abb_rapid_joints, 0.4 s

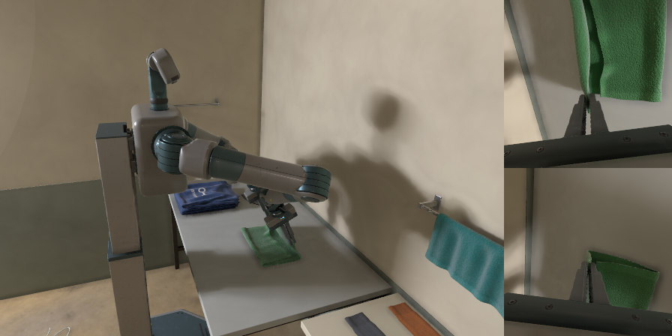R joints 83 32 -124 120 -144 68 18, 552 -152 96, 42 0 -91, -91 -1 -42, 5. L joints 57 32 -90 118 32 -87 -2, 552 104 97, 42 1 -91, -91 -1 -42, 8. Torso joints 834. Base. Camera -50 -1231 900, 33 87 -36, 94 -35 2
T_ROB_R: MoveAbsJ [82.9,31.9,-123.8,119.9,-143.8,67.5,18.0], vmax, fine, tool0;
T_ROB_R: g_MoveTo 5.2;
T_ROB_L: MoveAbsJ [57.2,31.5,-89.8,117.7,32.1,-87.3,-1.8], vmax, fine, tool0;
T_ROB_L: g_MoveTo 8.4;
Set_torso [834.0];
Set_base [0.0,0.0,0.0];

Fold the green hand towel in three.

T_ROB_R: MoveAbsJ [75.6,30.6,-127.9,125.3,-162.6,77.6,29.5], vmax, fine, tool0;
T_ROB_R: g_MoveTo 3.9;
T_ROB_L: MoveAbsJ [51.6,31.9,-96.4,122.9,15.0,-89.9,5.6], vmax, fine, tool0;
T_ROB_L: g_MoveTo 5.4;
